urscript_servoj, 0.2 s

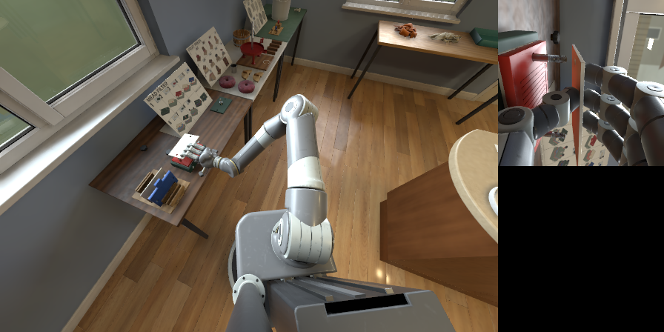R joints 14 76 40 117 -33 -66 -11, 556 428 872, 46 88 -8, 3 7 100, 0, tips 0 -12 176, 30 9 178, 0 9 178, -30 10 178. Torso joints 751. Base. Camera 7 150 1604, 51 -5 -86, -9 -100 0
servoj([0.2360, 1.3245, 0.7041, 2.0358, -0.5797, -1.1495, -0.1956])
rq_move(255)
set_thumb([0.000, -0.012, 0.176])
set_index([0.030, 0.009, 0.178])
set_middle([0.000, 0.009, 0.178])
set_ring([-0.030, 0.010, 0.178])
set_torso([0.751])
set_base([0.000, 0.000, 0.0000])

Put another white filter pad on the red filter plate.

servoj([0.2375, 1.3420, 0.7029, 2.0263, -0.5919, -1.1618, -0.1897])
set_thumb([0.000, 0.015, 0.161])
set_index([0.030, -0.006, 0.171])
set_middle([0.000, -0.006, 0.171])
set_ring([-0.030, -0.003, 0.172])
